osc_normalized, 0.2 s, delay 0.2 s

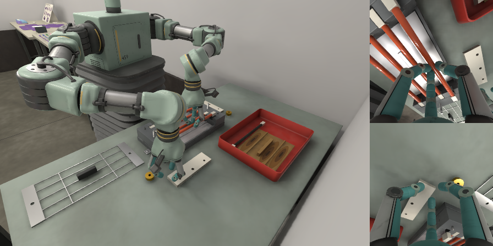R 557 -309 51, 0 0 -100, -98 21 0, 33, tips 0 -25 147, 22 12 146, -21 13 146. L 492 -71 80, 6 -1 -100, 98 -21 6, 5, tips 0 17 147, 5 -5 146, -6 -5 146. Base. Camera 809 -618 525, -44 69 -58, 83 56 3

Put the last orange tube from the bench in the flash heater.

[0.000, 0.000, 0.000, 0.000, 0.000, 0.000, 0.53, 0.000, 0.000, 0.000, 0.000, 0.000, 0.000, 0.000, 0.000, 0.000, 0.002, 0.000, -0.033, 0.000, 0.000, 0.000, 0.93, 0.000, 0.000, 0.000, 0.000, 0.000, 0.000, 0.000, 0.000, 0.000, 0.000, 0.000, 0.000]
